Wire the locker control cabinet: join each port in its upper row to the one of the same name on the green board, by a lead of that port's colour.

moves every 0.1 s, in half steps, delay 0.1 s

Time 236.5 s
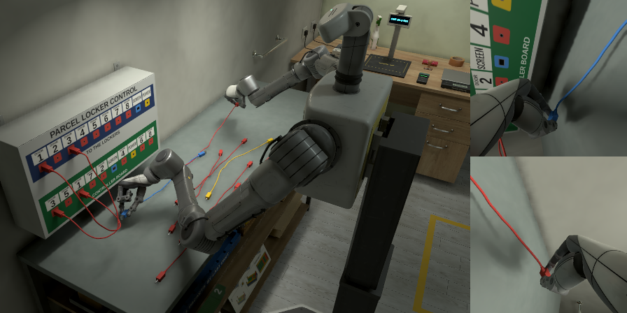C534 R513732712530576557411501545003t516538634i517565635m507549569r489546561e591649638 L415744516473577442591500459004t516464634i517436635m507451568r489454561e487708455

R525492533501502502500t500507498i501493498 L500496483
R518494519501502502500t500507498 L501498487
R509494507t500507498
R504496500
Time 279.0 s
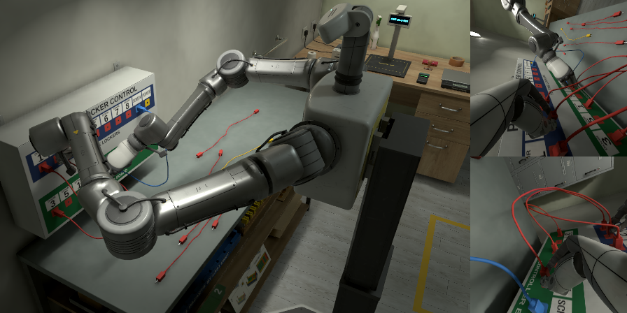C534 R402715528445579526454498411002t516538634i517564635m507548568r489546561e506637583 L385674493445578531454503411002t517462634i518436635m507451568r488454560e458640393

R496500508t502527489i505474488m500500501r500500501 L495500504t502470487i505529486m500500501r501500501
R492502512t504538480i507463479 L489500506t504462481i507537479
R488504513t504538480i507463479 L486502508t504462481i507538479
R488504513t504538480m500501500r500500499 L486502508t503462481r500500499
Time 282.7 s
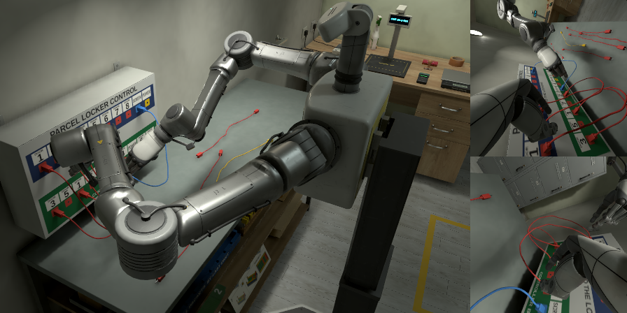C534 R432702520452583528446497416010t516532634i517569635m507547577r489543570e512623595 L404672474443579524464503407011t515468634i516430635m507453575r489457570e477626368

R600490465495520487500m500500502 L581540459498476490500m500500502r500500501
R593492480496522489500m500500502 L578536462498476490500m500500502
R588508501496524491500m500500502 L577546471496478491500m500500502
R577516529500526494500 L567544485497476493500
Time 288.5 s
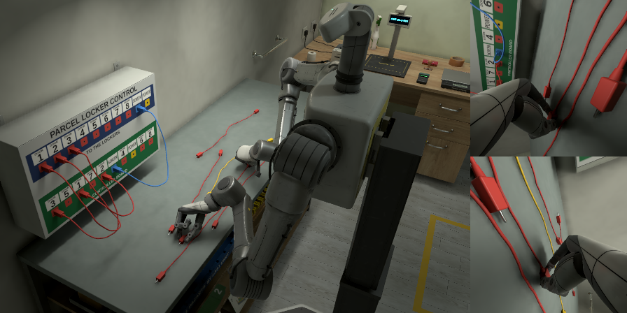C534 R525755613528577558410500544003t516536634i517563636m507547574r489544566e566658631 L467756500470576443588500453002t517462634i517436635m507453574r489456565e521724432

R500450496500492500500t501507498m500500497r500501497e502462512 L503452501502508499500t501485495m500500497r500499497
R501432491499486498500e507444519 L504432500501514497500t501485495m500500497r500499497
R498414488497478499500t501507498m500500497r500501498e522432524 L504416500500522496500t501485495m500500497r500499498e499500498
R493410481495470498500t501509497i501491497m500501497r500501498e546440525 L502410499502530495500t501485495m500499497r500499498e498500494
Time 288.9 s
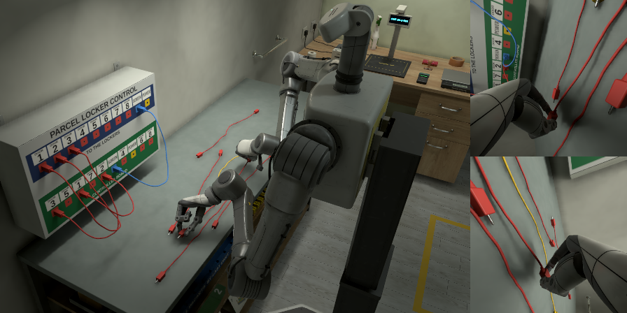C534 R524745612524577559407501538003t516536634i517563635m507547571r489545563e569648635 L467745501467577446585499447002t517462634i517436635m507452570r489455562e519724431

R484416468493468498500t501511497i502489497r500501498 L499416496502532495500t501485495r500499499e482494486
R472426455494468500500t501513496i502488496m500501498r500501499 L490426491502534495500t501485495r500499499
R455438438496468500500t501514496i502486495r500501499 L482440487502532495500t501485495
R446448424495468498500t501516495i502484494 L475450484502532495500t501485495
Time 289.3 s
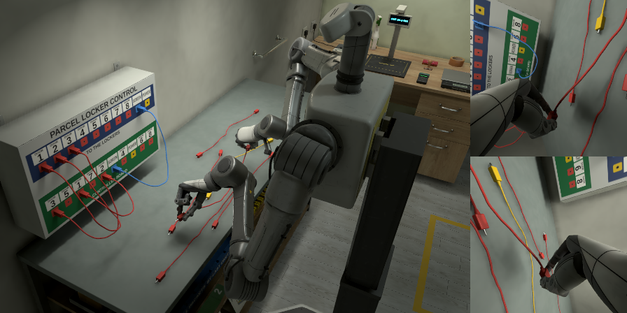C534 R521730607513579559402502519003t516536634i517563636m507548568r489546561e573640637 L467730501459580455572497430002t517462634i517436635m507451568r489454560e516723428

R441454417495468498500t501514496i502486495e443480485 L474454482502530495500t501485495
R441454417494468500500t501509497i502491497e440476482 L474454482502530495500t501485495
R443454417494468500500t501507498i501493498e439472480 L476456481502530495500t501485495
R443454417493468498500t501508498i501492498 L476454481504530494500t501485495
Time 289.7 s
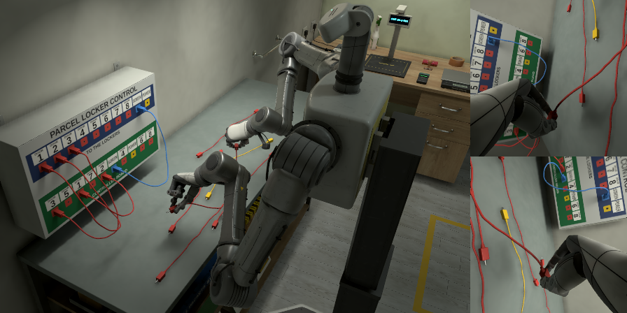C534 R508720591500581558400503495003t516536634i517563635m507548568r489546560e563635635 L461720499454582466554496416002t517462634i517436635m507451568r489454560e508719421

R441454417493470498500t501508498i501493498 L474454482504530494500t501485495
R441456417494470500500t501507498m500500501r500500501e441470475 L474456482502532495500t501485495
R441456417494470500500t501507498e441462473 L474456482502532495500t501485495
R441454417493468498500t501509498i501491497 L474454482504530494500t501485495
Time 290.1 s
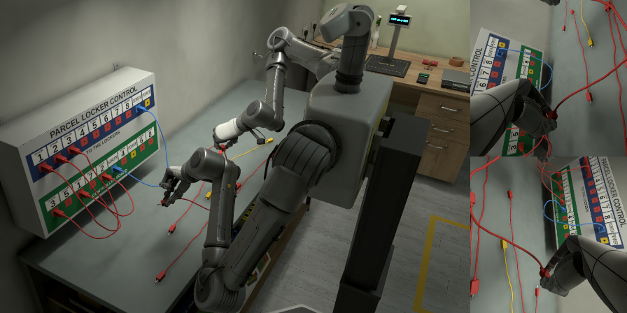C534 R494710572487584553405504470004t516536634i517563636m507548568r489546561e547627628 L454710495450584480531496405002t517462634i517436635m507451568r489454560e497711410

R441454417493468498500t501511497i501489496r500500499 L474454482504530494500t501485495
R442454419494468500500t501513496i502487495m500500499e453462466 L475456484502530495500t501485495
R442454419494468500500t501514496i502486495e455460466 L475454484502530495500t501485495
R442454419494470500500t502516494i503485494e457460465 L475454484504530494500t501485495
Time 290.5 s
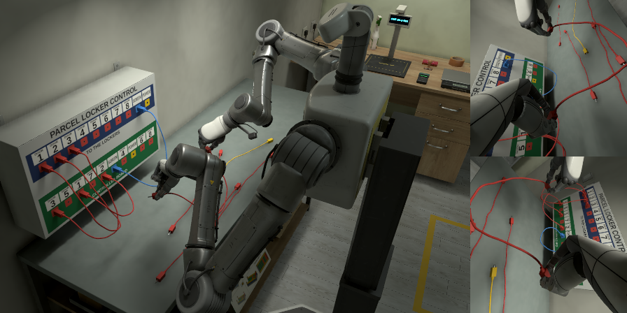C534 R482702557478586546412503452003t516536634i517563635m507548568r489546560e539621623 L449702493451586491512497401002t517462634i517436635m507451568r489454560e491704402

R442454419491470499500t502517494i503484494e461460464 L475454484504532494500t501485495
R439454424494470500500t502517494e462458463 L473454485502532495500t501485495
R436454439494470502500t501516495e470460464 L467452491504530499500t501485495
R434454454498470505500t502516495 L461452500505528502500t500485495
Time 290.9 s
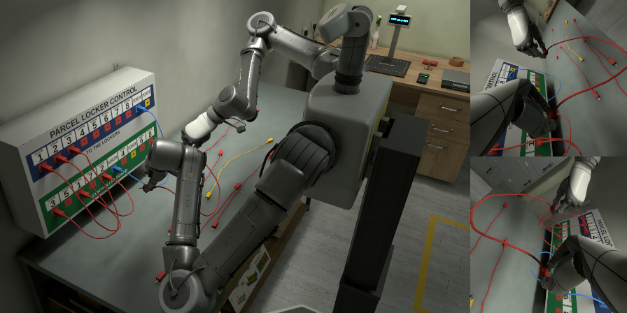C534 R467692538469588536427502432003t516537634i518563635m507548568r489546560e528610613 L442692490453588505487498401002t517462634i517436635m507451568r489454560e482689392

R427454483502472510500t502516495 L451448512507528506500t500485495
R422454508503474514500t502516495 L442446522506526511500t500485495
R417456529506476517500t502516495 L433442532508524514500t500485495e455468528
R417460540507476519500t502516495 L431444537509524518500t500485495e456474536
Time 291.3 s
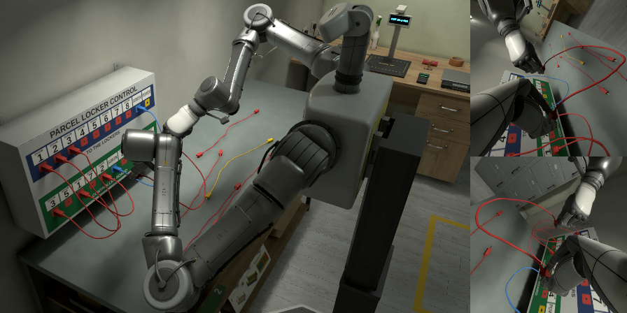C534 R451683534457585530441499419003t516537634i518562635m507548568r489546560e528604610 L431681493451585518468501405002t517462634i517436635m507451568r489454560e473680394

R421478540506480517500t502516495 L435452537508520516500t500485495e461478538
R430502535505484513500 L441462535507516512500t500485495
R441536531504490509500 L447476535505510509500t500485495
R452566527502494506500 L453488535505506507500t500485495
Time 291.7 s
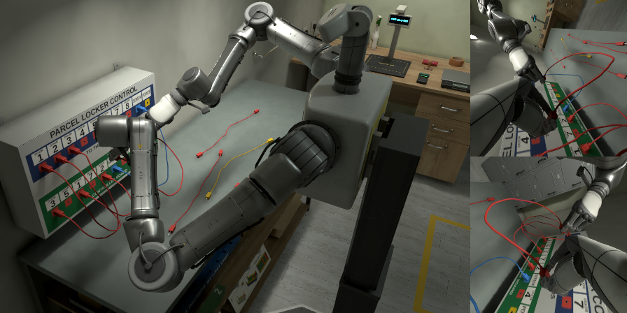C534 R435679541445579528452498412003t516537634i518562635m507548568r489546560e528605610 L418673500446580528456502410002t517462634i517436635m507451568r489454560e467676399

R460588524 L460498534501502504500t500485495
R465598522 L464502535t500485495
R470598522 L468504534t500485495
R473590519 L469504531t500485495
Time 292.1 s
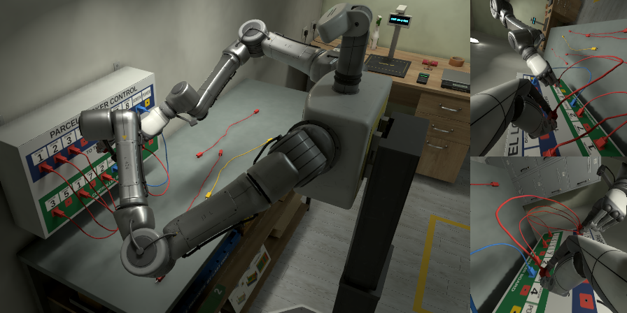C534 R425696546443578527455498411003t516537634i518562635m507548568r489546560e524621610 L408672507445578531453503412002t517462634i517436635m507451568r489454560e462674407

R478574515501500502500 L474504527t500485495
R485560510 L481504522t500485495
R492540507 L487500516t500485495
R497524503t502514495i501487495 L493498509t500485495
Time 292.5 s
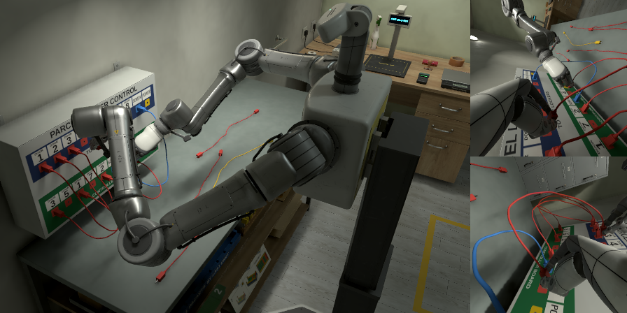C534 R419713549443577527455498411003t516537634i518562635m507548568r489546560e522639607 L401674514445578531454503411002t517462634i517436635m507451568r489454560e459673414

Rt502509497i501492497 Lt500485495
R503502501t502507498i501494498 L503498503t500485495
Ri501493498r500500501 Lt500485495
Rm500500501 Lt500485495
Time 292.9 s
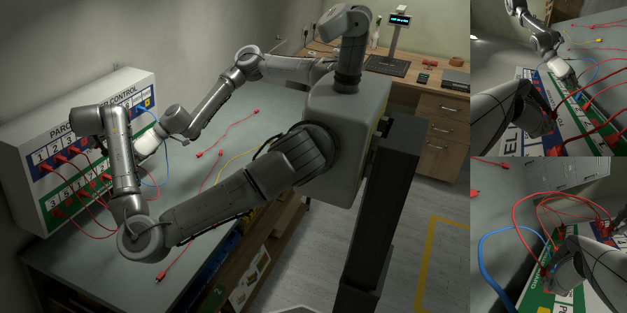C534 R419715549443577527455498411003t516537634i517563635m507548568r489546560e522640607 L400674514445578531454503411002t517462634i517436635m507451568r489454560e459673415

Lt500485495
Lt500485495
R505498502 L505496502t500485495
R508498504 L508496504t500485495
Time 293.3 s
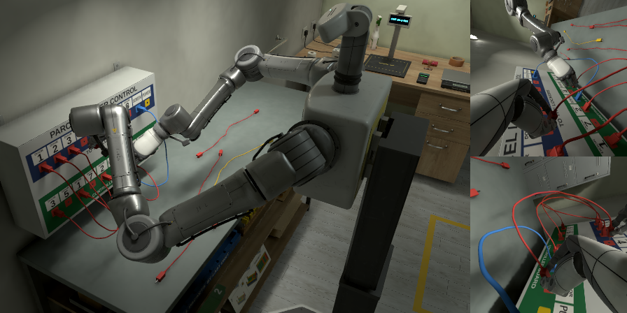C534 R418715549443577527455498411003t516537634i517564636m507548568r489546561e522641607 L400674515445578531454503411002t517462634i517436635m507451568r489454560e459673415

Lt500485495
Lt500485495
Lt500485494i502516494
Lt500485494
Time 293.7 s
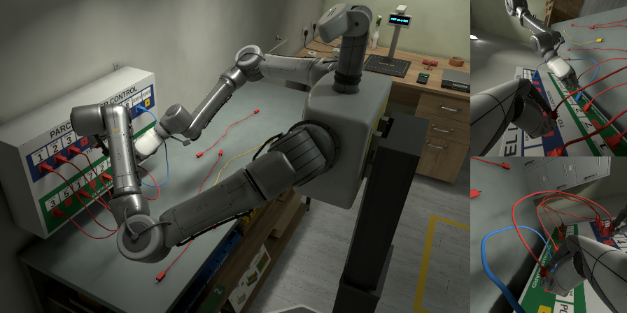C534 R419715550443577527455498411003t516537634i517564636m507548568r489546561e522641607 L401673515445578531454503411002t517462634i517436635m507451568r489454560e459673415

R501498502 L500498500t500485495
R493496505 L493500503t500484495
R486496509499502498500 L488500507501500502500t500484495
R486498509 L488498509t500484495
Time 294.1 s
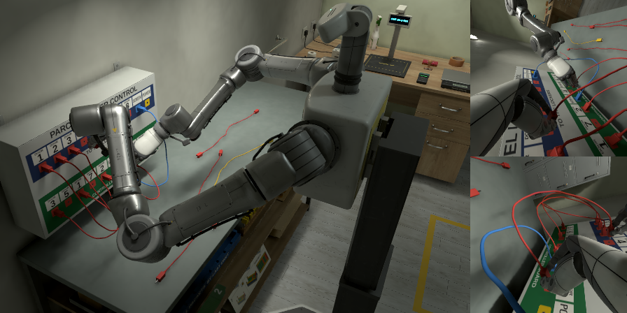C534 R418715550443577527454498411003t516537634i517564636m507548568r489546561e522641607 L400674515445578531454503411002t517462634i517436635m507451568r489454560e459673416

R489498506 L489498506t500484495
R489498506 L489498506t500484495
R491496505 L494496507t500484495
L498496505t500485495
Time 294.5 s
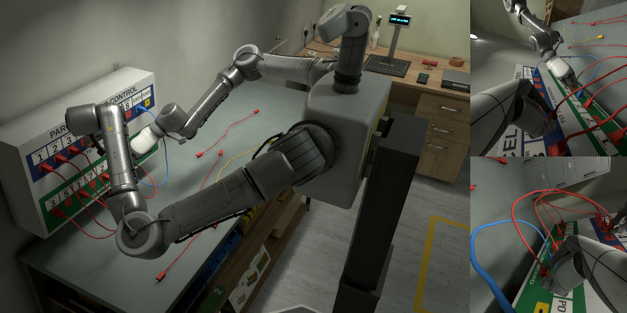C534 R415715552444578527454498411003t516537634i517564636m507548568r489546561e520639605 L397674516445577531454503412002t517462634i517436635m507451568r489454560e458672418

Rt502508498i502490497 Lt500485494
Rt502510497i502488496 Lt500484494
Rt502512497i502487496m500500499 Lt500485495
R500500504t502515495i502484494 L501498502t500482494i503519493
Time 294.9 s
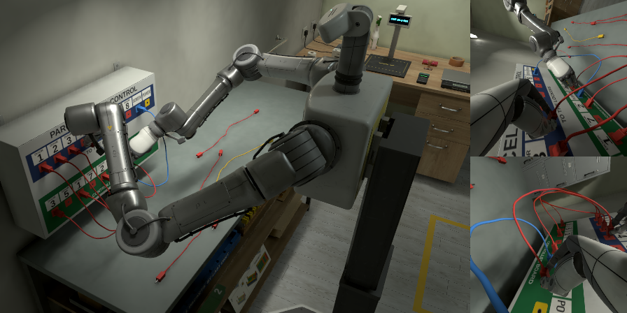C534 R415715552444578527454498411003t516537634i517563636m507548568r489546561e520639605 L396674517445577531454503411002t517462634i517436635m507451568r489454560e458672418

R496500508t504527490i505473488m500500501 L494498502t502470487i506530486m500500501r500500501
R492502512t506538481i508462478 L489500504t504462481i508536480
R489502515t505538481m500500501 L486502508t504462480i508536479
R487504516t505538481i508461478m500500499 L484502508t504462480i508537479m500500499
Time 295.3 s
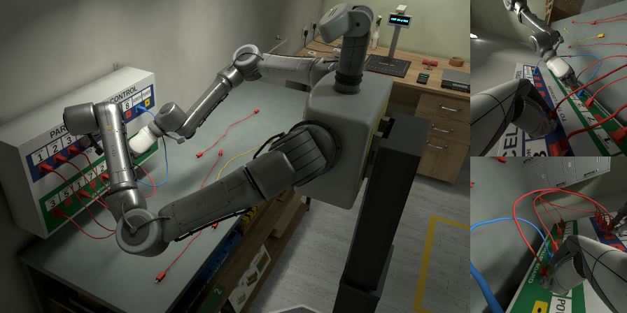C534 R414715552444578527454498411001t517538634i517563635m507548569r489546561e520639604 L395674517445577531453503412001t517461634i517437635m507452568r489454561e457671419

R483504517t505537481r500500499 L481504507t503463481r500500499
R480506520t505537481i508461477 L478506508t503463481
R480506520t505537481i508460477 L476506509t503464481
R476508522t505537481i508461477 L470508511t505463481
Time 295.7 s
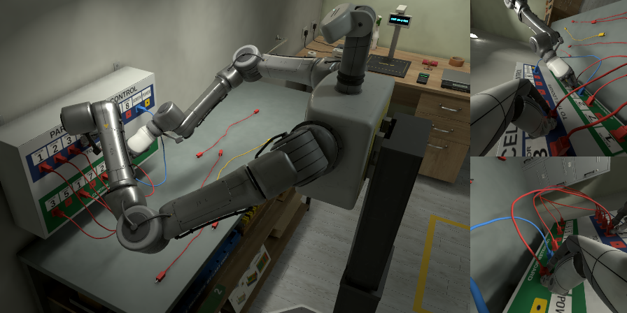C534 R412716553443578527454498411000t517539633i518563635m507548568r489546560e519640603 L394674518445577532453503412000t517460633i517436635m507452568r489454560e456671421

R476508522t505537481 Lt504463481
Rt505537481 L474508510t504464481
Rt505537481 Lt504464481
Rt505537481 Lt504464481
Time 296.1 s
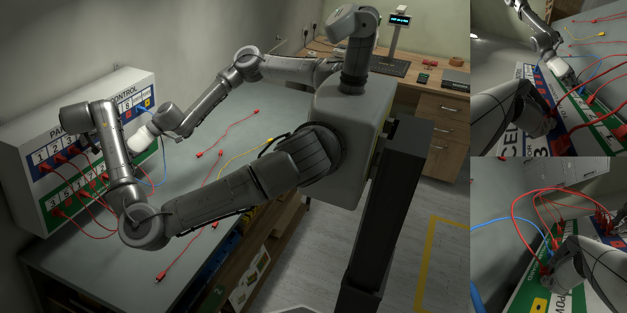C534 R412716554443578527455497411000t517539633i518563635m507548568r489546560e518640602 L393674518445577532453503412000t517459633i517435635m507452568r489454560e456670422

Rt505537481 Lt504464481
R487506516t505537481 L487506505t504464481
R495502510t505537481 L497504503t504464481
R502500506t505537481 L504502500t504464481
R508498499t505537481 L512498498t505464481
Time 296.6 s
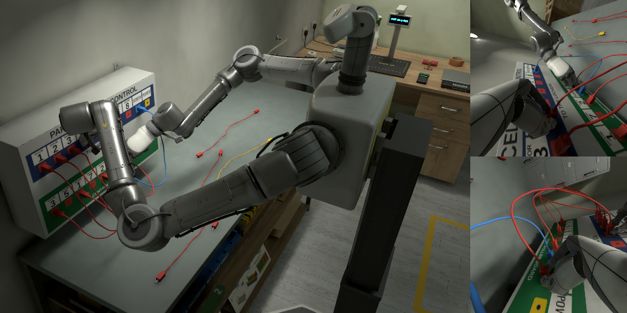C534 R412716554444578527454498411000t517539633i517563635m507548568r489546560e518640603 L393674518445577532453503412000t517460633i517435635m507452568r489454560e456670421

R510498498t505537481 L514498497t505464481
Rt505537481 Lt505463481
Rt505538481 Lt505463480
Rt505538481 Lt505463480
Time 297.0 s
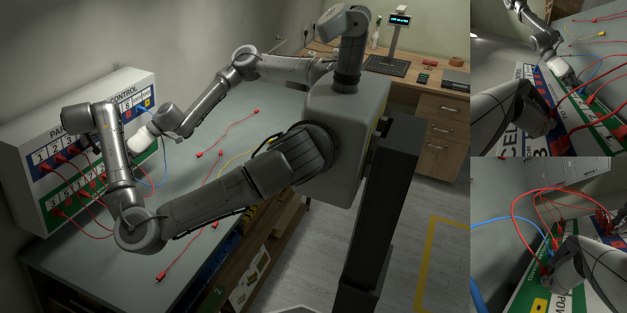C534 R412716553444578527454498411001t517539633i517563635m507548568r489546560e519639604 L393674518444577531454503411000t517460633i517436635m507452568r489454560e457671419

Rt503531486i506467484 Lt503469486i506531485
R507498502t501512496i502487496 L510498498t501488496i502513496
Rt500499500i500501500 L508498499t500501500i500499500
R505498502
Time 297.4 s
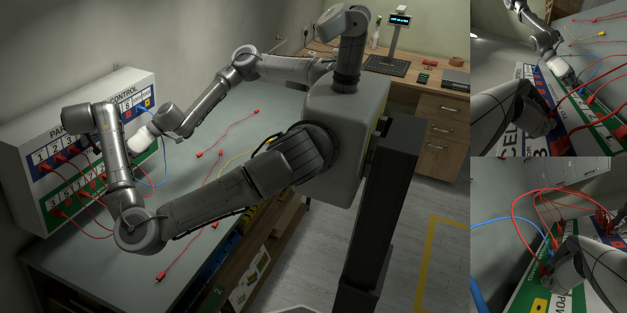C534 R412716553444578528454498411002t517538634i517563636m507548568r489546560e520639604 L394674518444577531454503411001t517461633i517435635m507452568r489454560e457671419

L506496500
R506490500t500500499i500499499 L506490500t500500499i500500499e498502511
R510478498t500498499i500501499 L509484496t500502500i500498500
R524456495t499495500i499504499m500500502r500499503e501458508 L529476481t500503500i500497500
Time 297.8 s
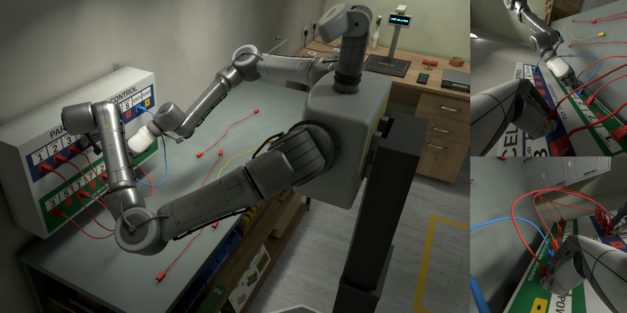C534 R413715553444578528454498411005t516536634i517566636m507548568r489546560e520639604 L394674517445577531454502411004t516462633i517433635m507452568r489454560e457671420

R542438486t499495501i499505500m500497504r500498506e509444518 L549472460
R552420478i499503500m499499507r500497507e514430520 L562478443t500503500m500500502r500501504
R557412474t500499501m499500505r500498507e515420516 L565488435499498498500t500503501i500501500m500502507r500503507
R553404476i500499500m500500503r500499505e518410514 L565500435498494494500m499501509r500503507
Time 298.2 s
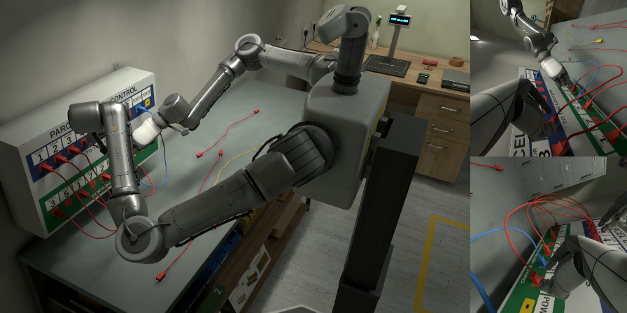C534 R419704551443578528454498411011t515531634i516570635m507546572r489544566e522629609 L402670510444577531454502411009t516465633i517430635m507452568r489454561e459672411

R555408477m500500502e518412508 L569518440496490491500i500501500m499501508r500501506
R557416476497502497500m500500502r500500502e518418504 L575528448493486488500m499500505r500500504
R562428472496504495500m500500502 L579536453492484486500r500500503
R571452467496510491500m500500502 L582540456492482484500m500500502r500500502
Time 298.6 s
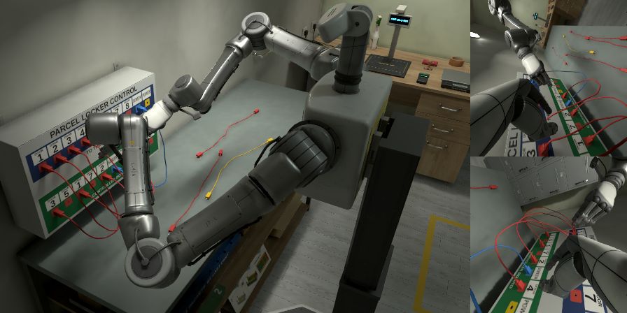C534 R430685546444578527453497412011t515532634i516570635m507546575r489543571e527611612 L416672497446580526460503408010t516468634i517431635m507453578r489456569e467675398

R580472463496514489500m500500502 L583540458492480484500m500499502
R587496459492518486500m500500502 L576540463492480486500e540528470
R591512459492522484500m500500502 L569540472494478489500e538532481
R588524471492524484500m500501502 L553544488493476492500e532538499
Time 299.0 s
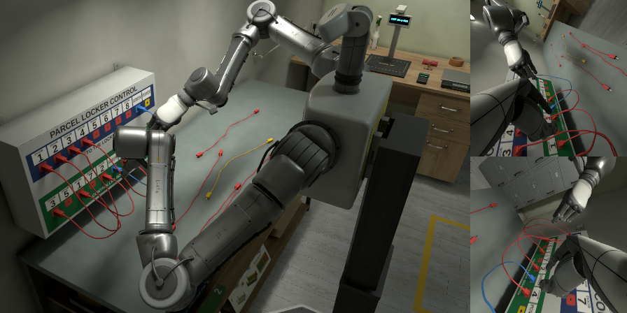C534 R449680537454584529444497418010t515532634i516570635m507546578r489543571e529602611 L434682487453587513475501403010t516468634i517431635m507453580r489456571e478682388

R582530491494524485500 L540546504494472496500e523542517
R571538518496524491500m499501502 L530548517496468500500
R563546543500524496500e519536527 L524548525495466504500
R556550562504524499500e525542531 L519548529496466506500
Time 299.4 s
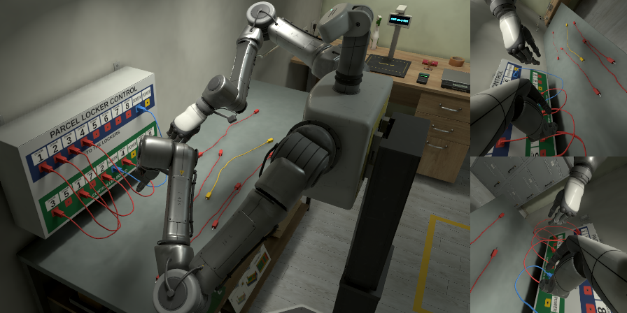C534 R463686536465588532432500427011t515532634i516570635m507547580r489543571e530606613 L441691487453588502493499400010t516468634i517431635m507453580r489456571e482689391

R551554573504522500500e533544537 L518546532496466506500
R547556579505522502500 L518546530498466505500
R547558580507522502500 L519548529498466505500
R547556580507524502500 L517548528496466506500
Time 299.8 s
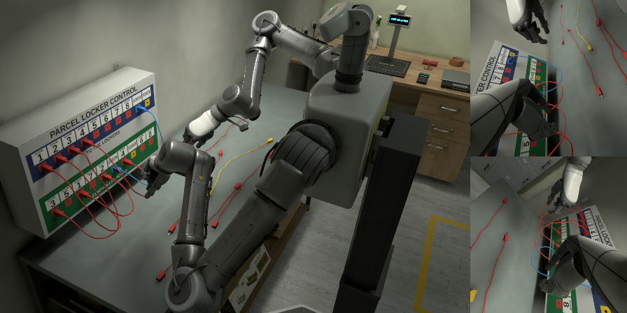C534 R474697550471587539421501439011t515532634i516570635m506547580r489543571e537615621 L444701492452587488518497402010t516468634i517431635m507453580r489456571e487700402

R547554579507524502500e546546532 L517548528496466508500
R547556579507524502500e545540530 L517548528496466508500
R547554579507522502500e549540528 L517548528496466506500
R545554579507522502500e550542524 L514548527496466506500
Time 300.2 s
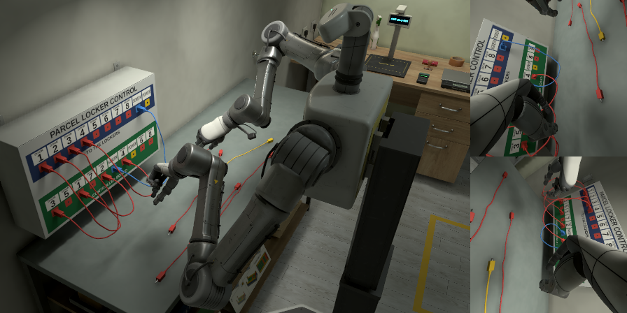C534 R483708567477585548411502454011t515532634i516570635m506547580r489543571e547625628 L447711497453584475541496409010t516468634i517431635m507453580r489456571e493710414

R541556581507524502500e549538522 L514548527496466506500
R532556584506524504500e548532520 L516548526498466505500
R523552583506522504500e542526516 L514548527498466505500
R513550587507522502500e535520513 L514548527498466505500
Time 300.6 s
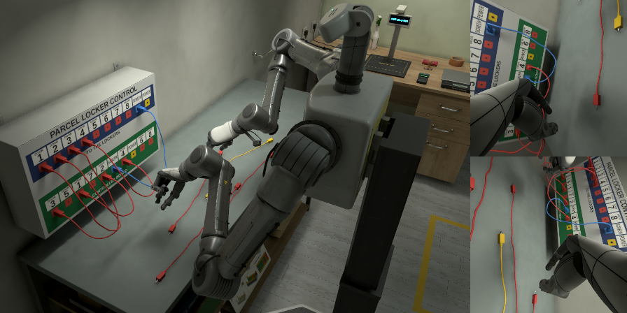C534 R492720585484583554405502469011t515532634i516570635m506547580r489543571e558633633 L450721503458582461563496422010t516468634i517431635m507453580r489456571e499716426

R506550590507522502500e529522508 L514550525498466505500
R500550592505522502500e524520506 L514548525498466505500
R500550592505520502500e521520505 L514548525496466506500
R500550592505520502500e516522503 L514548525496468506500
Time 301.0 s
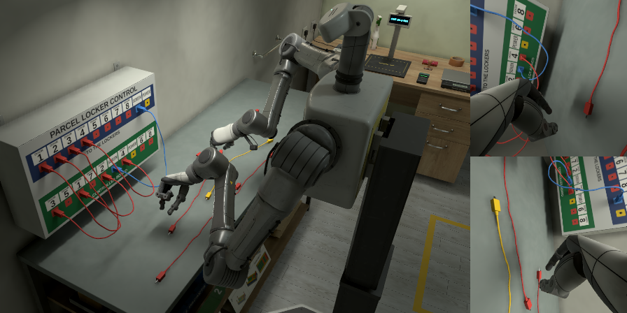C534 R494731604492580559401501485011t515532634i516570635m506547580r489543571e565637636 L453731508466580450580497440010t516468634i517431635m507453580r489456571e505719438

R500548592505520502500e513522501 L513548523498468505500
R499542584505520502500e508524499 L512542521500470504500
R501538570505516502500e503526497 L511536517499474503500
R499526549505512502500 L509526512499482503500
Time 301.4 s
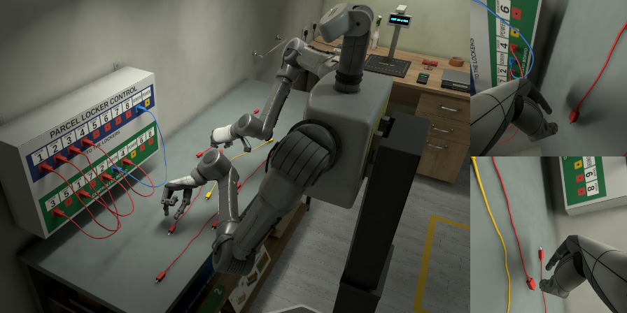C534 R494742624500578562400501499011t515532634i516570635m506547580r489543571e568642636 L456741513476577441592499461010t516468634i517431635m507453580r489456571e510720450

R501516532503508501500i501500500 L505518507499488503500
R500504513 L503508501
L501502497500498500500
hold
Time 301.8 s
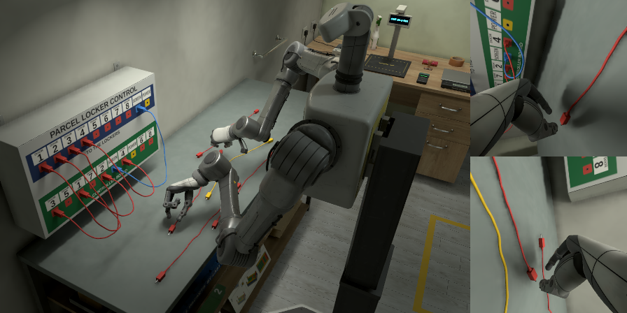C534 R494746632503577564400500505011t515532634i517570635m506547581r489543571e569645636 L458746515481576438595500470010t516468634i517431635m507453580r489456571e512720455

Ri499500500
R501498497 L501498497
hold
R500498496 L500498496
R498498494 L498498494
hold
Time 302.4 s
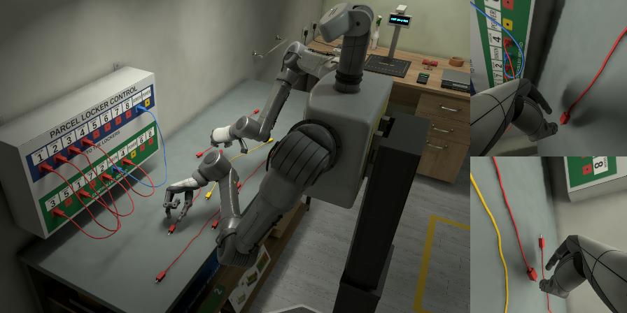C534 R494746632503577564400500505011t515532634i517570635m506547581r489543571e569645636 L458746515481576438595500470010t516468634i517431635m507453580r489456571e512720455

hold
L501500497
hold
R502502499 L500502496
R501508502502502499500 L497510493
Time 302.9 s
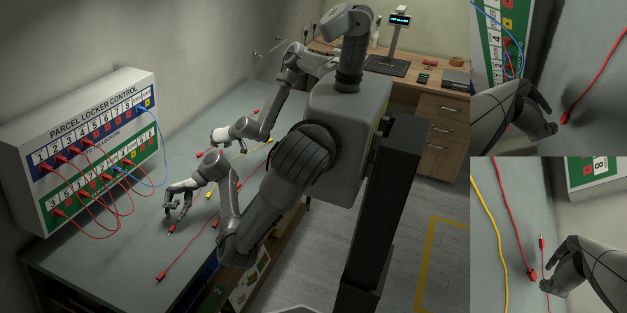C534 R494746631503577564400500505011t515532634i517570635m506547581r489543571e569645636 L457746515481576438595500470010t516468634i517431635m507453580r489456571e512720455

R498518505502504499500 L496520489
R496528508502504499500 L493530488502502499500
R496532508500504500500 L494534489
R500528504e484518491 L497530493
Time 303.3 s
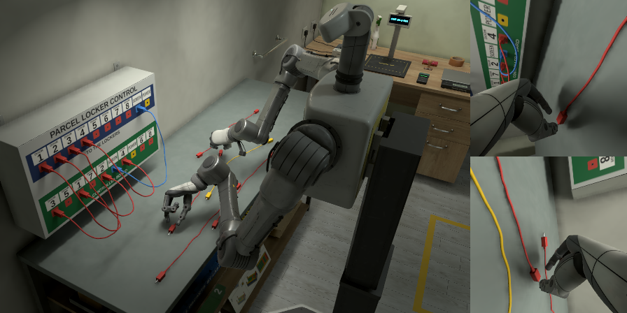C534 R493750633505576564400500507011t515532634i517570635m506547581r489543571e567648635 L456750513481577439595500470010t516468634i517431635m507453580r489456571e512721453

R502522499t501504500i500498500e486516492 L500524496t501497500i500502500
R501514497t501505500i500496500 L501516497t501495500i500504500
R501508497t501505500i500496500 L501508497i500504500
Rt501505500i500495500 Lt501496500i500505500
